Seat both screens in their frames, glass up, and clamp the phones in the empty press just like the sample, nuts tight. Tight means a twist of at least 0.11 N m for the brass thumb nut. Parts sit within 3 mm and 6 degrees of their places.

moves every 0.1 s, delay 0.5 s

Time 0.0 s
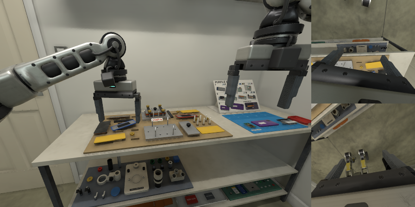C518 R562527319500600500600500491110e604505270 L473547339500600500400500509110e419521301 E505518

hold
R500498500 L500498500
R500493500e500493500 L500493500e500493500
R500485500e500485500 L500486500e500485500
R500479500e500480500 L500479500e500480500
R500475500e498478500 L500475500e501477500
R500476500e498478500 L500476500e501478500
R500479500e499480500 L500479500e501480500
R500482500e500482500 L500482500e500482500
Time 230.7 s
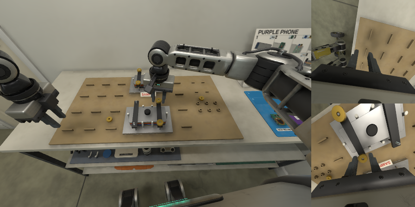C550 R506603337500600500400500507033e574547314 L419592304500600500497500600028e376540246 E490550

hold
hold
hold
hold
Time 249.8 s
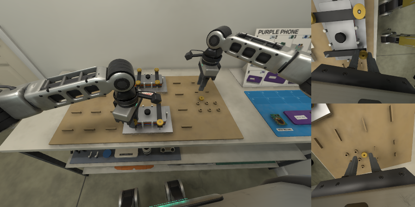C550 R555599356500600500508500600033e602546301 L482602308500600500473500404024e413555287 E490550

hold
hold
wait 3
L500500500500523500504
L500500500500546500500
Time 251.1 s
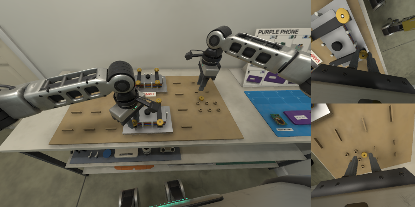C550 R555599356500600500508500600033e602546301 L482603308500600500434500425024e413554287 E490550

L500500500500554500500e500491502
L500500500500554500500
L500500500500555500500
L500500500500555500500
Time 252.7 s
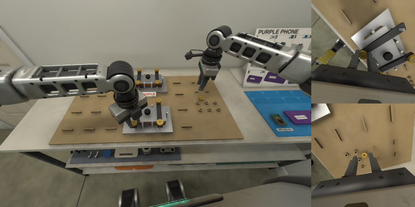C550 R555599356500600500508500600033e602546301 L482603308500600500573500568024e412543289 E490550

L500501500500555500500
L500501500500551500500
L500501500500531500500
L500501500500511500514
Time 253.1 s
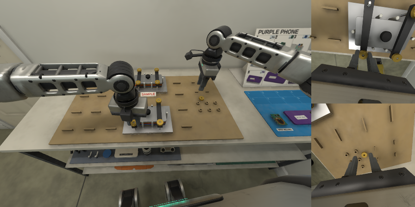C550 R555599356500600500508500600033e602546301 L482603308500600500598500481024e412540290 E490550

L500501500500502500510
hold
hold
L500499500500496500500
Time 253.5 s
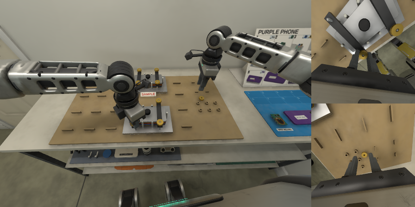C550 R555599356500600500508500600033e602546301 L482603308500600500558500418024e412538290 E490550

L500499500500476500500
L500500500500455500500
L500500500501447500500e501502500
L500500500500445500500
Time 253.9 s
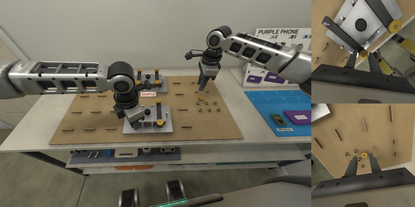C550 R555599356500600500508500600033e602546301 L482604308500600500554500416034e413538290 E490550

L500500500500445500500
L500500501500445500500
L500500500500445500500e501503500
L500500500500444500500
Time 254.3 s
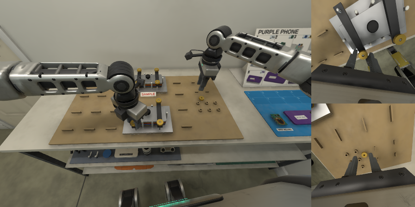C550 R555599356500600500508500600033e602546301 L482603308500600500586500448034e412539290 E490550

L500499500500444500500
L500500500500445500500
L500500500500445500500
L500500500500445500500e501502500
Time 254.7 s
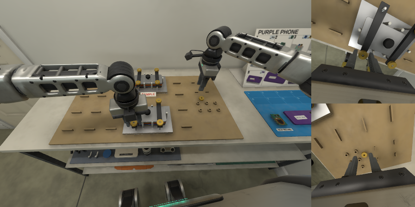C550 R555599356500600500508500600033e602546301 L482603308500600500596500530034e412541290 E490550

L500500500500445500500
L500500500500445500500
L500500500500445500500
L500500500500445500500
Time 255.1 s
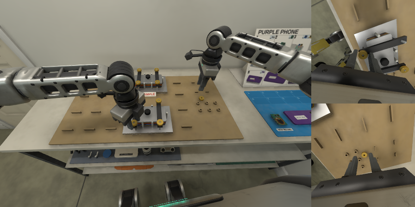C550 R555599356500600500508500600033e602546301 L482603308500600500541500591034e412543289 E490550

L500500500500445500500
L500499500500444500500e500504499
L500499500500444500500
L500500500500445500500
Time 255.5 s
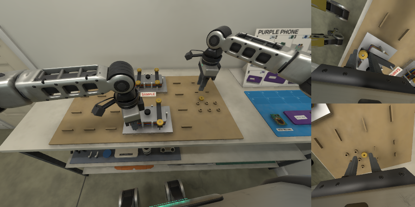C550 R555599356500600500508500600033e602546301 L482603308500600500469500595034e412545289 E490550

L500501500500445500500
L500500500500445500500
L500499500501445500500e500505499
L500500499500445500500
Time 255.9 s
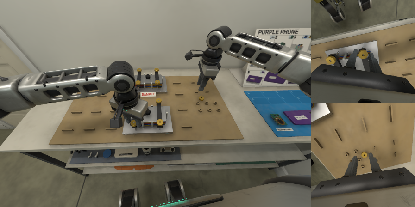C550 R555599356500600500508500600033e602546301 L482603308500600500408500539034e412548288 E490550

L500500500500445500500
L500500500500448500500
L500500500500468500500
L500500500501489500485
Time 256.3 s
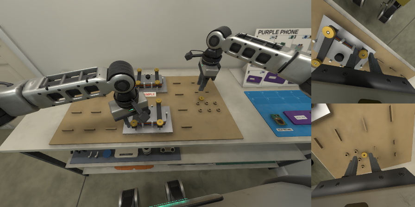C550 R555599356500600500508500600033e602546301 L482603308500600500409500458034e413552288 E490550

L500500500
hold
hold
L500500500500501500493
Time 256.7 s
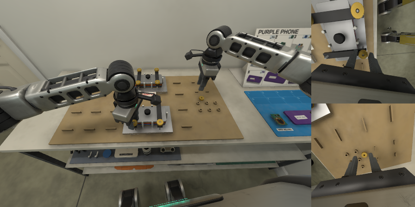C550 R555599356500600500508500600033e602546301 L481603308500600500475500403034e413555287 E490550

hold
hold
L500500500500523500500e500493502
L500500500500547500500
L500500500499555500500
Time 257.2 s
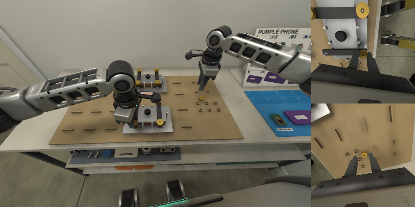C550 R555599356500600500508500600033e602546301 L482603308500600501479500402024e413556287 E490550

L500500500499555500500
L500500500500555500500
L500500500500555500500e498489502
L500500500500555501500
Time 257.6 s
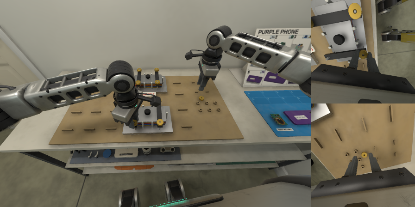C550 R555599356500600500508500600033e602546301 L482603308500600501455500410024e413555287 E490550

L500500500500555501500
L500500500500555500500
L500500500500556501500
L500500500500556501500
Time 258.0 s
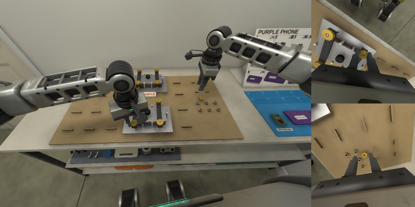C550 R555599356500600500508500600033e602546301 L482603308500600500407500464024e412552288 E490550

L500500500500555500500e500490502
L500500500500555500500
L500500500500555500500
L500500500500555500500
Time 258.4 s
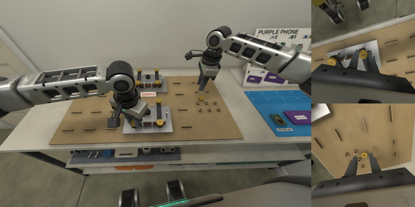C550 R555599356500600500508500600033e602546301 L482603308500600500416500555024e412548288 E490550

L500500500500555501500
L500501500500556501500
L500501500500556500500e500493501
L500501500500555500500
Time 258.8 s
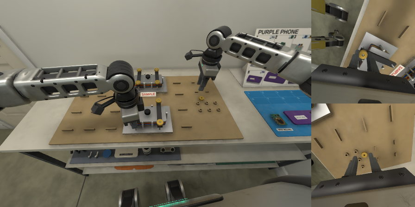C550 R555599356500600500508500600033e602546301 L482603308500600500475500597024e412544289 E490550

L500501500500555500500
L500501500500555500500
L500501501500555500500
L500501501500555500500e501494501
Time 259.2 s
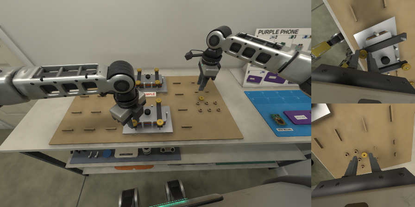C550 R555599356500600500508500600033e602546301 L482603308500600500556500583024e412543290 E490550

L500501501500556500500
L500501500500556500500
L500501500500551500500
L500501500500531500500
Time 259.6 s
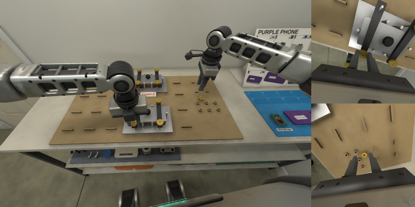C550 R555599356500600500508500600033e602546301 L482603308500600500599500513024e412541290 E490550

L500501500500511500515
L500501500500502500510
hold
hold
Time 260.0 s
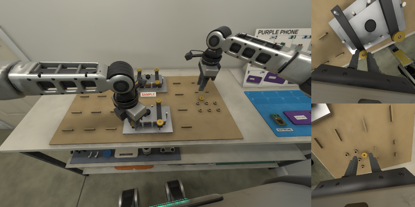C550 R555599356500600500508500600033e602546301 L482603308500600500569500427024e412539290 E490550

L500499500500496500500
L500499500500476500500
L500500500500455500500e500501500
L500500500500447500500
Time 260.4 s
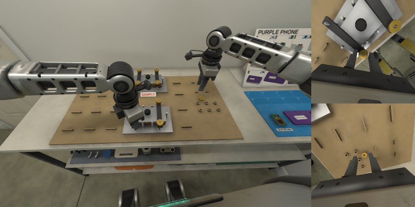C550 R555599356500600500508500600033e602546301 L481604308500600500554500416034e412538290 E490550

L500500500500445500500
L500500500500445500500
L500500500500445500500e501503500
L500500501500444500500
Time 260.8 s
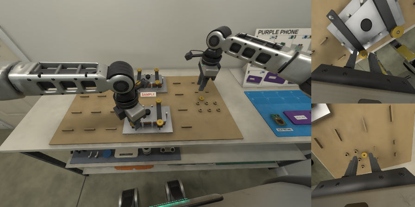C550 R555599356500600500508500600033e602546301 L482603308500600500566500425034e412539290 E490550

L500500501500444500500
L500500500500445500500
L500500499500445500500e501503500
L500501500500445500500
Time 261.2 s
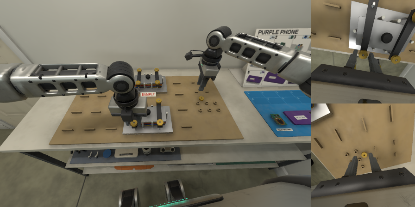C550 R555599356500600500508500600033e602546301 L482603308500600500600500509034e412541290 E490550

L500500500500445500500
L500500500500445500500
L500500500500445500500
L500500500500445500500e499504499
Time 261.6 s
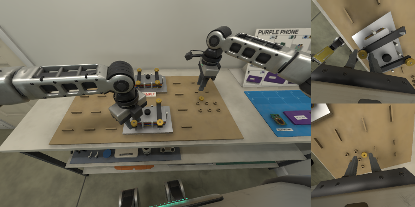C550 R555599356500600500508500600033e602546301 L482603308500600500567500574034e412543289 E490550

L500500500500445500500
L500500500500444500500
L500500500500444500500
L500500500500445500500
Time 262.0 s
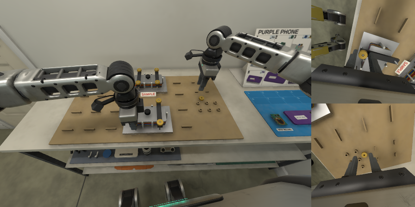C550 R555599356500600500508500600033e602546301 L482603308500600500479500598034e412545289 E490550

L500501500500445500500e500505499
L500500500500445500500
L500500500500445500500
L500500500500445500500
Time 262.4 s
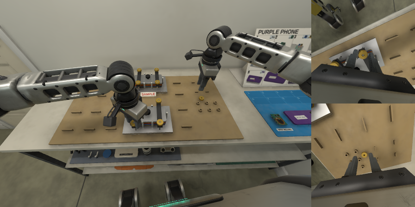C550 R555599356500600500508500600033e602546301 L482603308500600500413500549034e412547289 E490550

L501500500501445500500
L500500499501445500500e501507498
L500500500500448499500
L500501500500468500500
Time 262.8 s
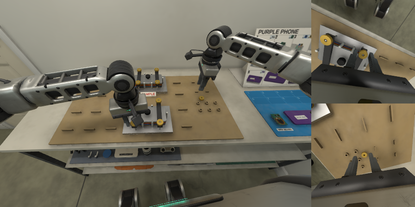C550 R555599356500600500508500600033e602546301 L481603308500600500405500467034e412550288 E490550

L500500500500489500485
hold
hold
hold
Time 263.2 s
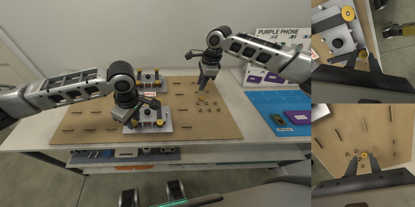C550 R555599356500600500508500600033e602546301 L482603308500600500461500408034e413554287 E490550

L500500500500501500493
hold
L500500500500500500500
hold
hold
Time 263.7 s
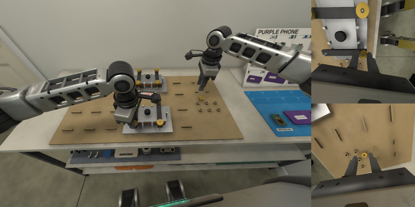C550 R555599356500600500508500600033e602546301 L482603308500600500479500402024e413556287 E490550

L500500500500523500500
L500500500500547500500
L500500500500555500500e498488503
L500500500500555500500
L500500500500555500500
L500500500500555500500
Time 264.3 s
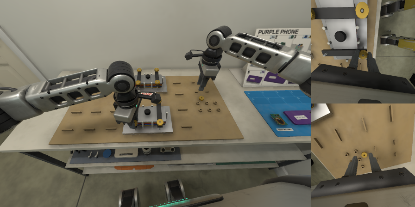C550 R555599356500600500508500600033e602546301 L482603308500600500479500402024e413556287 E490550

L500500500500555500500
L500500500500555500500e500490502
L500500500500555500500
L500500500500556500500
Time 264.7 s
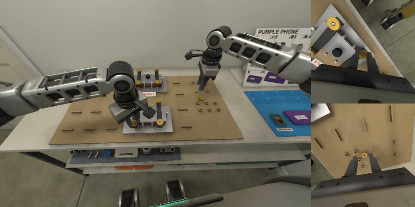C550 R555599356500600500508500600033e602546301 L482603308500600500417500445024e412552288 E490550

L500500500500556500500
L500500500500555500500
L500500500500555500500
L500500500500555500500e500491502
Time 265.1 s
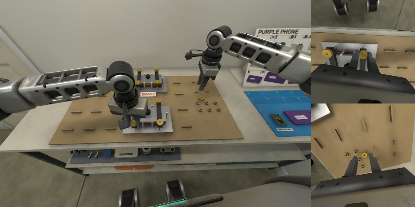C550 R555599356500600500508500600033e602546301 L482603308500600500403500526024e412549288 E490550

L500500500500555500500
L500500500500556500500
L500500500500556500500
L500500500500555500500
